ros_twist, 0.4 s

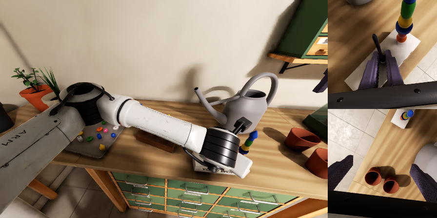R 392 -387 327, 0 0 -100, 94 34 0, 128. L 415 -181 62, 47 -40 -79, -65 -76 0, 15. Base. Head 6 35. Camera 158 9 443, 81 9 -57, 10 -99 0

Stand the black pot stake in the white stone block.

right_twist: {linear: {x: 0.000, y: 0.000, z: 0.000}, angular: {x: 0.00, y: 0.00, z: 0.00}}
right_gripper: {position: 0.128}
left_twist: {linear: {x: 0.000, y: 0.000, z: -0.004}, angular: {x: 0.00, y: 0.00, z: 0.00}}
left_gripper: {position: 0.029}
cmd_vel: {linear: {x: 0.000, y: 0.000}, angular: {z: 0.000}}
head: {pan: 0.00, tilt: 0.00}
